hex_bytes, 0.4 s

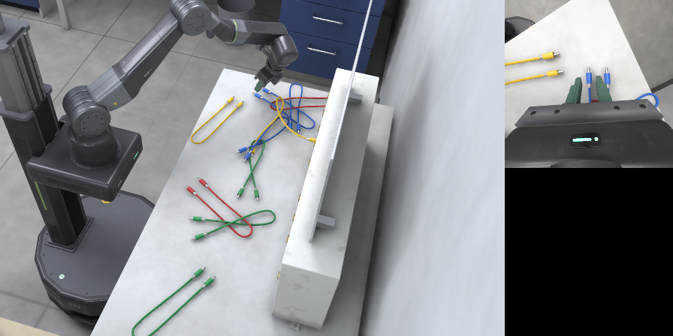R 113 1330 1528, -29 93 24, 64 0 77, 26. Base. Camera 2190, 5 76 65, 100 -6 0

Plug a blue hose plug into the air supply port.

76E7FB9757E3803861C31800800800
